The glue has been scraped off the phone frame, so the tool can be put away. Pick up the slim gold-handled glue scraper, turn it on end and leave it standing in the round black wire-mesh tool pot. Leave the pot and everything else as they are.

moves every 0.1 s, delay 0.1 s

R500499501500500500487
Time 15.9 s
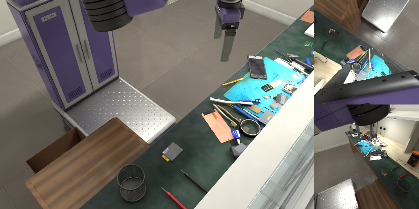C549 R553628422504600501496499600110e473571386

R503504504500499498500
R507513510501497496476
R511524517502495493500
R516532523502494490487
R518537525502493489500
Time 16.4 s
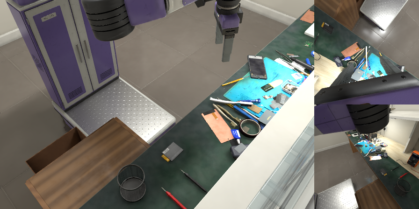C549 R557636427512599503491498600075e474576385

R517538525502492489487
R517538525503492488500
R517539524503493488487
R515540522502493488500
R514541521502492488500
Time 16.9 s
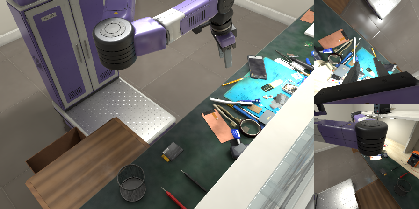C549 R566658440531594511476497597046e475597385

R514541520502492488500
R513542518502493489500
R511539515502494490500
R508534512502494490500
R506527509502495492500
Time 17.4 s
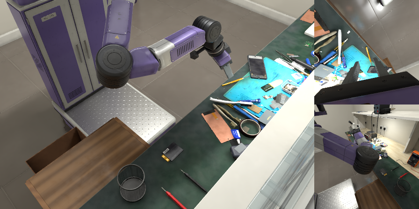C549 R573681450547586520463499593046e470621390

R504520506501497495500
R502512503500498497500
hold
R500500500
hold
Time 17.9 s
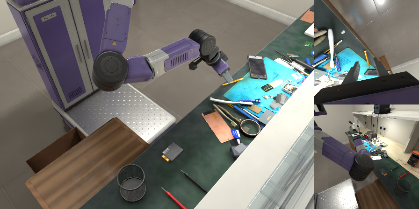C549 R575689452552582524458500591046e465630395

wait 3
R499498500
hold
hold
R501500501500500500493
R503505502
R505511504501501500493
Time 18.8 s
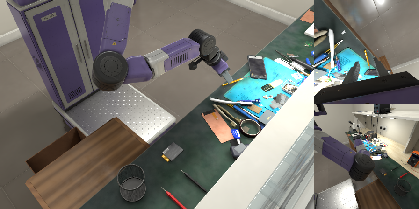C549 R575689452552582524458500591039e465630395

R506516505
R506517504500500499493
R504516503
R502513502500500500500
R501509501
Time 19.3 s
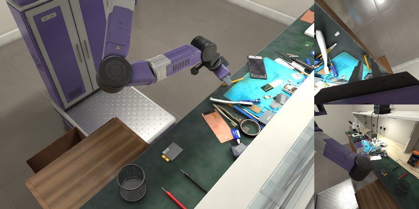C549 R578697454553582524459500591025e467636397

R500505501
R500502500
R500500500
R500500500500500500476
hold
hold
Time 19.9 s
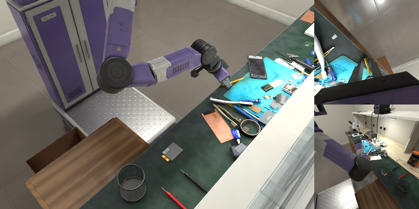C549 R578700455552582524459500591025e468637398

hold
hold
hold
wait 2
R498487500499500501500
R496474497497499503500
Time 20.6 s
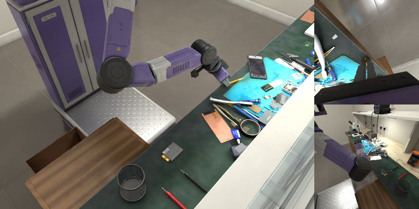C549 R578700454552582524459500591006e467637398

R491462490493496506500
R485455483490494509500
R479455476489493511500
R474458471489493511500
R471463466488494511500
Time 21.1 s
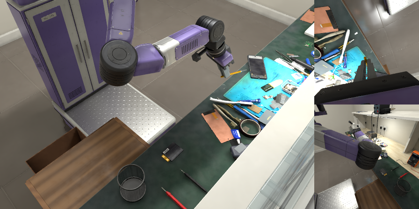C549 R570678445538591514450508586006e474617389

R469467463488494511500
R467471461488493511500
R465474459488493511500
R464477458488493511500
R464479457488494512500
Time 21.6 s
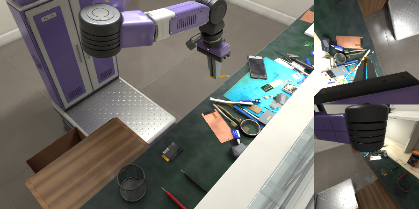C549 R553663424520598496438516577006e468588385

R464480456488494512500
R464482456488494511500
R463484456488494511500
R463485456488493511500
R463487455488493511500e479480511
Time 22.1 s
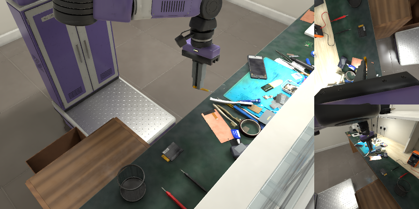C549 R534653400501597475426517565006e456569389

R463488455488494511500e480483511
R464488455488494511500
R463489455488494511500e478495509
R463491455488494510500e475506508
R463493455488493510500e478501510
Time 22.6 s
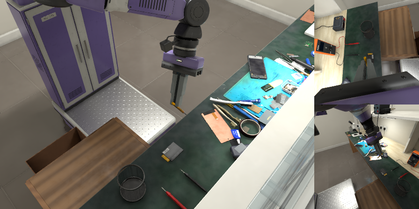C549 R513648375487588455415514552006e444561395

R464493455487493511500e482492511
R464494455487494511500e480502509
R465496456488494510500e477513508
R465497457488493510500e480509509
R469498461489494509500e486503508
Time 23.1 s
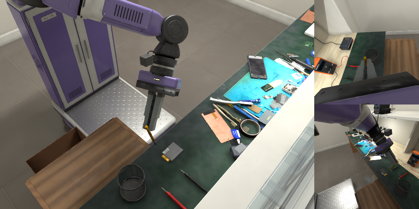C549 R494645350478572435408506538006e432563400

R475499467491495507500
R481500476493496506500
R487500484494497504500
R494500492
R499499498
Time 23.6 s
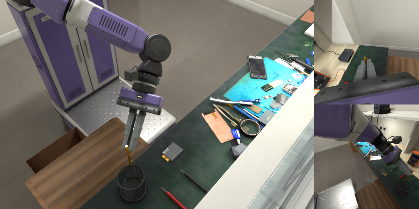C549 R482646335475559423405500531006e426564403

hold
hold
R500499501
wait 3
R499508495502500500500
R497517488504500499500
R496525484505500499500
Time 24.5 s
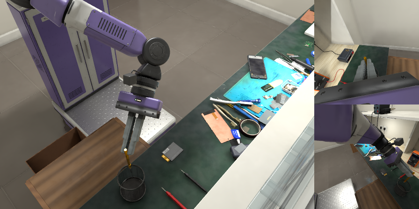C549 R482648333476561425405500531006e426565403

R496531485505499498500
R497534488505499498500
R497534492506500498500
R499528496505500498500
R500520499503500499500
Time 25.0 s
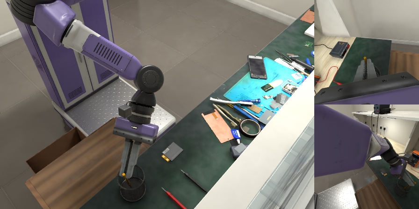C549 R480666326478569432405499531006e427575400

R500513501502500499500
R500507501
hold
hold
hold
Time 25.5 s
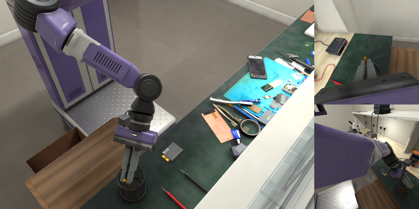C549 R480672326479571433405500530006e427579399

hold
hold
hold
hold
R500498501500500500525
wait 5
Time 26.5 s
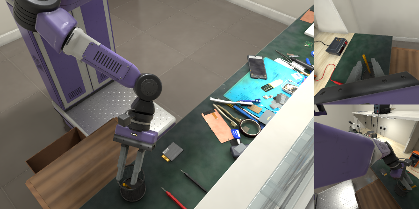C549 R480671326479571433405500530031e427579399

R502494504
R504487511
R506479519
R508472526
R509469529e497480506
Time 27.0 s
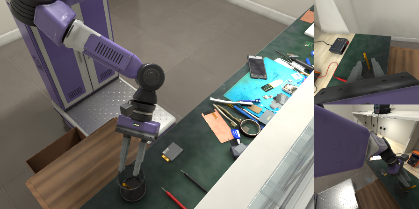C549 R482665332479571433405500530031e426575400

R508470527e497481506
R507475522
R506481517
R503488511
hold
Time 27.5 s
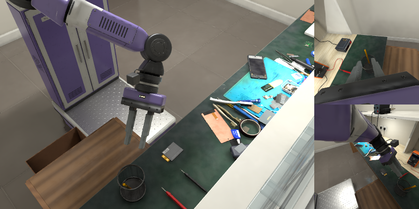C549 R486652344479571433405500530031e426565403

R500498501
hold
hold
hold
hold
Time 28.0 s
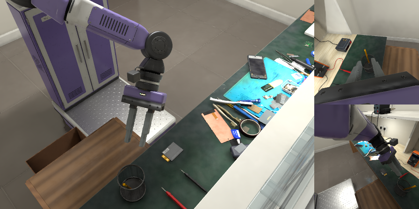C549 R486652345479571433405500530031e426564403

hold
hold
hold
hold
hold
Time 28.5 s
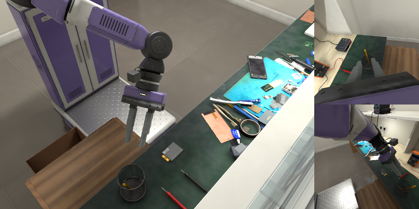C549 R486652345479571433405500530031e426564403

done
